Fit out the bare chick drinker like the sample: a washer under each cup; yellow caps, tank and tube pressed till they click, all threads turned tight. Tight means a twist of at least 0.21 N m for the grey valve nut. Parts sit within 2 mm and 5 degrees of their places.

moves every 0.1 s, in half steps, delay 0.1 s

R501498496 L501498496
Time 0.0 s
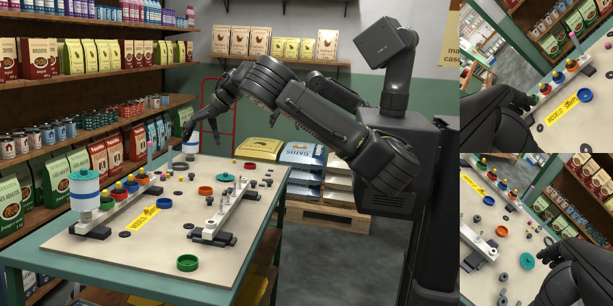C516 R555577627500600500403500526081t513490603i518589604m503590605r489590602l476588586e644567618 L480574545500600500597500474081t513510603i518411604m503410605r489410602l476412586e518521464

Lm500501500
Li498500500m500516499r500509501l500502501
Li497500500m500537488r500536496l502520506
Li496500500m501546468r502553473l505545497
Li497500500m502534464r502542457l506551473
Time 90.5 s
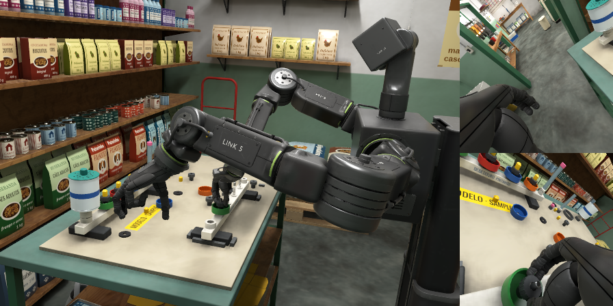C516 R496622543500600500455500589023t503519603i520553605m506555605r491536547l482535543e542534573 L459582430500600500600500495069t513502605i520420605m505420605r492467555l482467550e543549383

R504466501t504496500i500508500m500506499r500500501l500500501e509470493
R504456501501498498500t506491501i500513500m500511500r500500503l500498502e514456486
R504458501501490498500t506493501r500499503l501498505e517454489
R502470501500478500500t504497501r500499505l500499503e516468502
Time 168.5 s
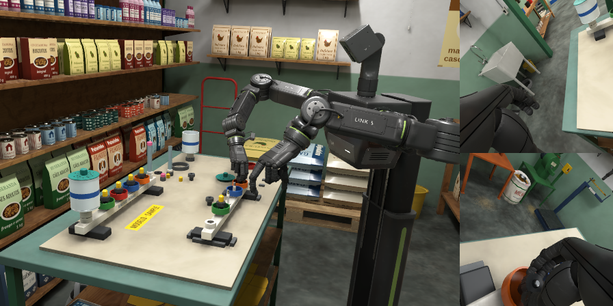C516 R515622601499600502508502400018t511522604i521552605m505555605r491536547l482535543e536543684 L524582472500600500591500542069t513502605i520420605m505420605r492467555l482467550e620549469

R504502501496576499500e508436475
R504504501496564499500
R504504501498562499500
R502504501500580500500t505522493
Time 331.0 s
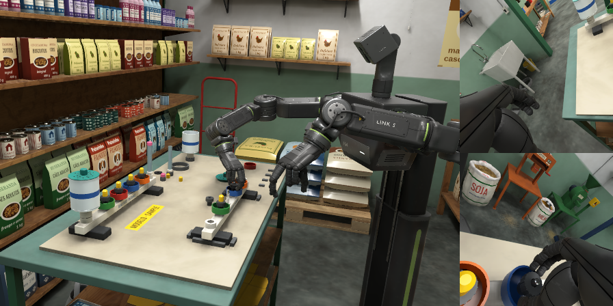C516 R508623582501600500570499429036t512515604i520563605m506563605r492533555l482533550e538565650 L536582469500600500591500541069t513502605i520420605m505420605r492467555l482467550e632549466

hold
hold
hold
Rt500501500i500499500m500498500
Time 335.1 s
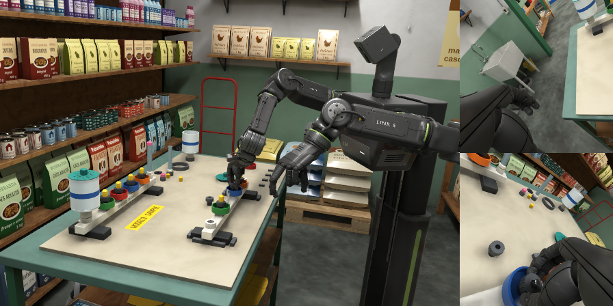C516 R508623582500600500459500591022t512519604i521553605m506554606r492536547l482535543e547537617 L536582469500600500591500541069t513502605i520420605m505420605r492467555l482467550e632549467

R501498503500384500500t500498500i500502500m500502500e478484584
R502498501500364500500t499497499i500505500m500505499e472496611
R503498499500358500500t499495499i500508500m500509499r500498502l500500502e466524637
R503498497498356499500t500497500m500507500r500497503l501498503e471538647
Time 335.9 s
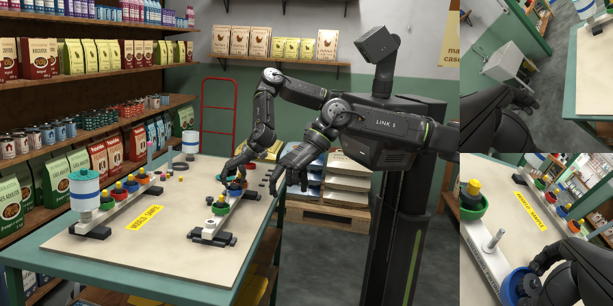C516 R507623582501600501403501476037t513514605i520563605m506563606r492534553l482533547e541541655 L536582469500600500591500541069t513502605i520420605m505420605r492467555l482467550e632549467

R504498501498366499500
R501498503497382501500r500500502l500500501
R497496501495394502500l500500501e502526529
R498494499495398502500l500500502
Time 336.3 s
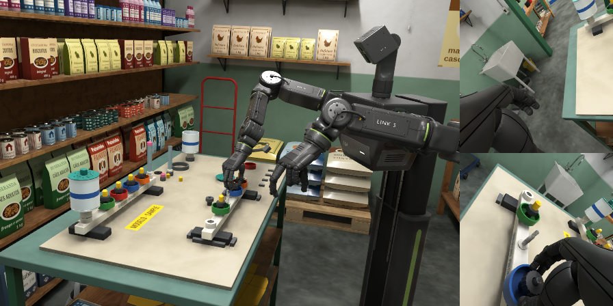C516 R508623582501600503444503417036t513515604i520563605m506563606r492533555l482533548e542543664 L536582469500600500591500541069t513502605i520420605m505420605r492467555l482467550e632549467

R500496500496396500500
R502496501496388499500
R505498504496376499500
R506498502496366499500e484574431
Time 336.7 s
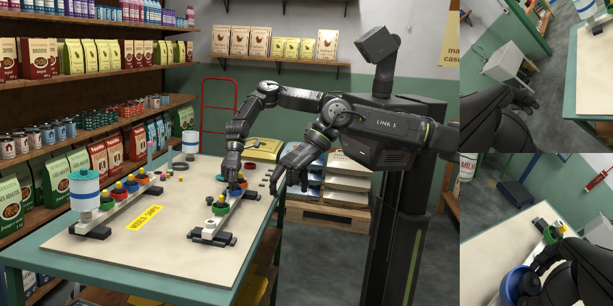C516 R508623582500600502498502400036t513515604i520563605m506563606r492533555l482533550e540559665 L536582469500600500591500541069t513502605i520420605m505420605r492467555l482467550e632549467

R508498501496358499500
R506498500496368499500e487516384
R506498500498408499500
hold
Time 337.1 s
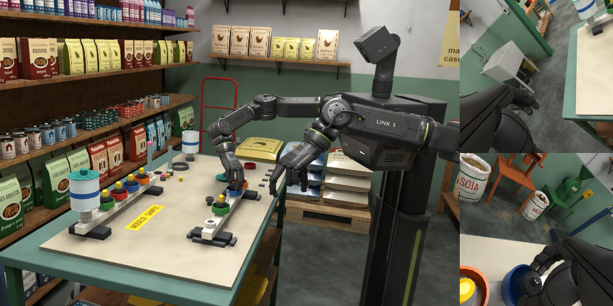C516 R508623582500600500566500425036t513515604i520563605m506563606r492533555l482533550e538565650 L536582469500600500591500541069t513502605i520420605m505420605r492467555l482467550e632549466

R503496503499482502500
hold
hold
hold
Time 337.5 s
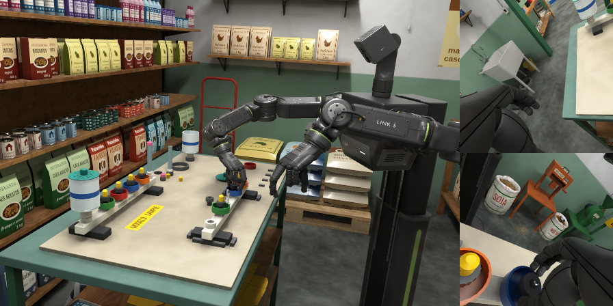C516 R508622582500600499576500435036t513515604i520563605m506563606r492533555l482533550e538564648 L536582470500600500591500541069t513502605i520420605m505420605r492467555l482467550e632549466

R502500501502500501500t500501500m500498499
Rt500505500i500496500m500494499
R504498501502502501500
R503498503t500504500i500496500m500495500
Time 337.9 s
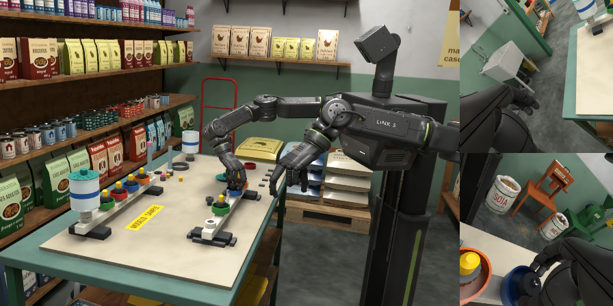C516 R508622582500600500576500435030t513518604i520561605m506560605r492533555l482533550e538564648 L536582469500600500591500541069t513502605i520420605m505420605r492467555l482467550e632549466

Rt500504500i500496500m500496500
R501500503500508500500t500499500i500496500m500496500
R502500501500544500500i500496500m500496500
R502500501500586500500i500496500m500501500e507482576 Le496500500
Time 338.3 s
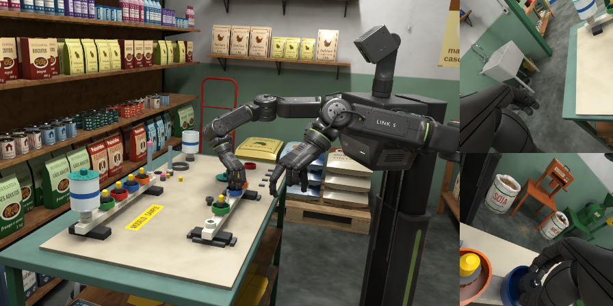C516 R508622582500600501574501433024t512519605i520556605m506555605r492533555l482533550e538564649 L536582469500600500591500541069t513502605i520420605m505420605r492467555l482467550e632549466

R501498503499620502500i500496500
R500496504499634502500i500496500e518442593
R501496503497634501500t501509499i500497499m499495499r500500499
R500496500496626500500t502517496i499493497m499491497r500500498l501500498e516390519
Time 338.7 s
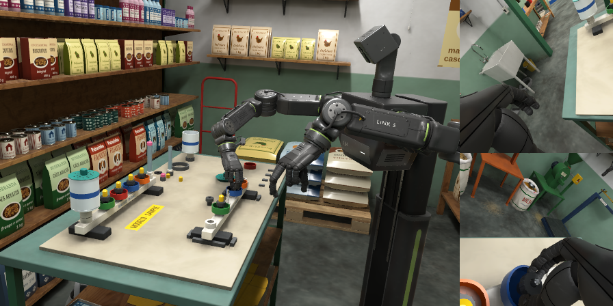C516 R508623582499600503521503402025t512518604i520554606m506557605r492533555l482533550e540556664 L536582470500600500591500541069t513502605i520420605m505420605r492467555l482467550e632549466

R500498500495610502500t502523493i498490496m499488495r500500497
R500496500495588502500m500489496
R501496503496572500500t501522493i498491497r500500498l501500498e525368407
R500496504498560499500r500500498
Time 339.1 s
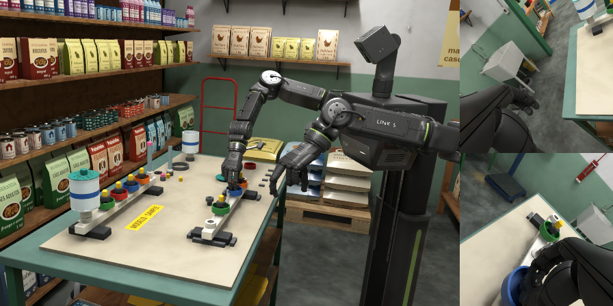C516 R508623581499600502462501408020t513521604i520553605m505554605r492533553l482533548e543535657 L536582470500600500591500541069t513502605i520420605m505420605r492467555l482467550e631549467

R503496503498556499500r500500498l500500498
R501498503500568500500t501519494i499492498m499490496r500500498l500500498e489540528
R501498503499596502500t501515496i499494498m499492497r500500498e475592548
R498496506499622504500t503517495i499493498m499490496r500500498l500500498
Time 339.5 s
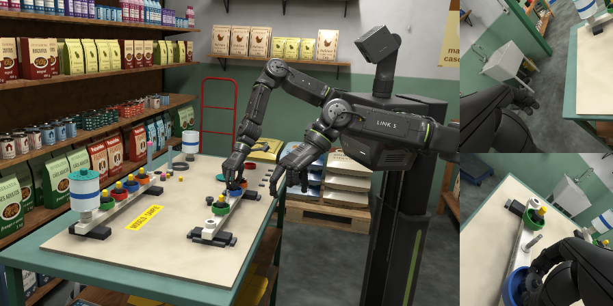C516 R508623581501600502433502426019t511522604i520553605m505555605r492533550l483533545e543535656 L536582469500600500591500541069t513502605i520420605m505420605r492467555l482467550e631549466

R498494506499638504500t503519494i498492497m500489495
R498496506499644504500t503521493i498490497m500487495r499501499l500501499e485532423
R500496504499644504500t501521493e494502393
R500496504500644504500m499488495r500501499e506480367
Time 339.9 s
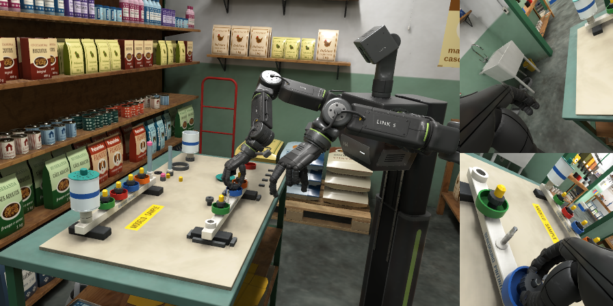C516 R508623582501600501400501490019t513522604i520553605m506554605r492534548l482534544e540543649 L536582469500600500591500541069t513502605i520420605m505420605r492467555l482467550e632549466

R502496505501644503500m499489495r500501499l500501499e521466352
R502496507501646503500e530472355
R503496508501646503500e542478353
R502496505501624503500e545488374
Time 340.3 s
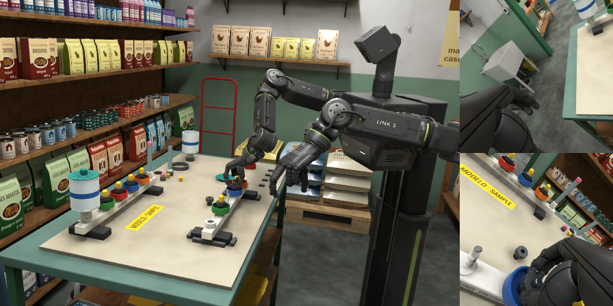C516 R508623582501600501424500565019t513521604i520553605m505554605r492535547l482535543e544538626 L536582469500600500591500541069t513502605i520420605m505420605r492467555l482467550e632549466

R503494503501582503500
hold
Rt500519494i499493498m500491496r500501499
Rt500516495i499494498m500492497
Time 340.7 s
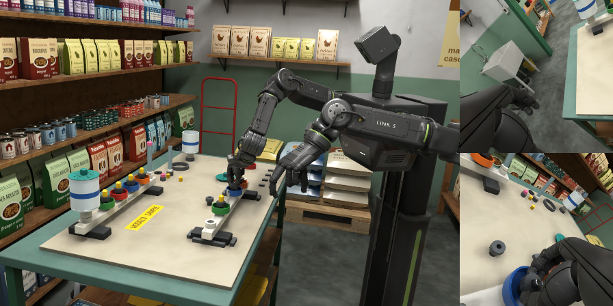C516 R508623582500600501461499592019t513521604i520552605m505554605r492535547l482535543e548537616 L536582469500600500591500541069t513502605i520420605m505420605r492467555l482467550e631549467

Rt500519494i499493498m500491496
Rt500516495i499494498m499492497
R503496503498498499500t500506499i500498500m500497499
R503496503496492499500t500499500i500501500m500501500
R503498503498458499500t500499500i500501500e486498537
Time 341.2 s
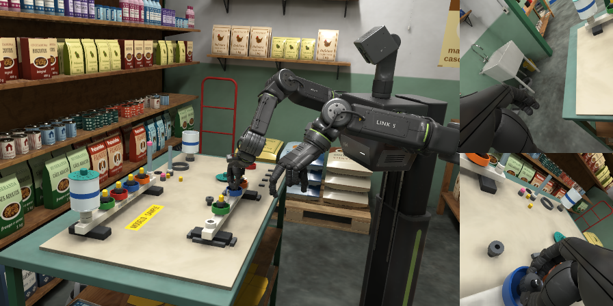C516 R508623582500600501461499592021t513520604i521553606m505555606r492536547l482535543e548537616 L536582469500600500591500541069t513502605i520420605m505420605r492467555l482467550e632549467

R503498503498416499500t500499500i500502500m500502500e479490565
R501498503499382502500t500498500i500502500m500502500
R500498500498364499500t499496500i500506500m500506500r500499501l500500501e476488607
R503498499498356499500t499495500i499508500m500507500r500498503e471510630
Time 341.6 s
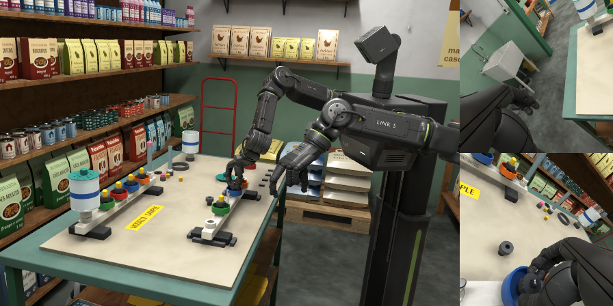C516 R507623582500600500425500567027t513517605i521556606m506557606r492535547l482535543e545534627 L536582469500600500591500541069t513502605i520420605m505420605r492467555l482467550e632549467

R504500500498354499500t499497500r500499505l500498504e468544655
R503498499497354501500t500500499l500499503e478550657
R502498501497356501500t500502500r500501504l501499505e491548640
R502496501499356502500e503536621
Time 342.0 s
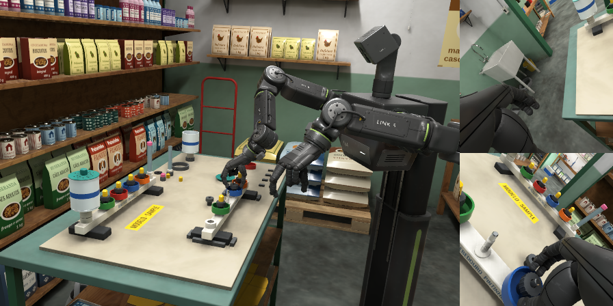C516 R508623582501600500401501483036t513515604i520563606m506564606r492534552l482533547e541540651 L536582470500600500591500541069t513502605i520420605m505420605r492467555l482467550e632549467

R506498502499356502500r500500502e507530597
R504498501497368501500r500500502l500500501
R502498501496382500500l500500501e505510536
R498496499495396502500r500499501
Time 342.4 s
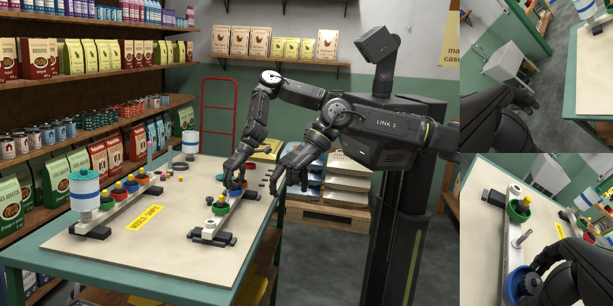C516 R508623582501600502433503426035t513516605i520563606m506564606r492534555l482533549e542543663 L536582469500600500591500541069t513502605i520420605m505420605r492467555l482467550e632549466

R498496499495398502500
R500496500495396502500
R503498503496386500500
R505498504496374499500
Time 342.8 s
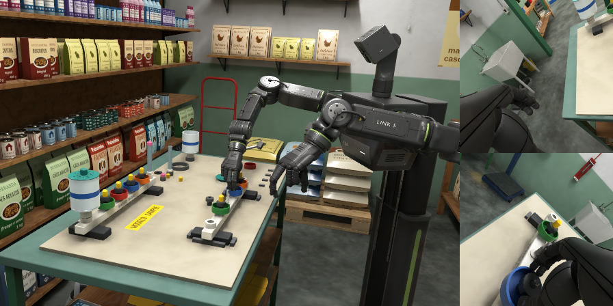C516 R508623581500600502484502401035t513516605i520563606m506564606r492534555l482533550e541555666 L536582469500600500591500541069t513502605i520420605m505420605r492467555l482467550e632549466

R506498502496364499500e483574427
R506498500496358499500
R506498500496372499500e485518383
R506498500498412499500
